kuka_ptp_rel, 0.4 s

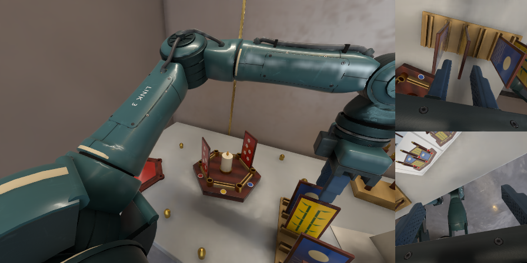R joints 116 61 -91 124 -67 100 -115, 341 -230 178, 0 0 -100, 0 -100 0, 110. L joints 122 18 -103 94 120 -86 -3, 420 31 185, 0 1 -100, -96 -27 0, 28. Torso joints 257. Base. Head 45 29. Camera 94 64 431, 62 62 -49, 71 -71 0

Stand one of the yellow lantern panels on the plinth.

L: PTP_REL {A1 -3.05, A2 0.16, A3 -1.49, A4 3.22, A5 -3.32, A6 3.65, A7 2.34}
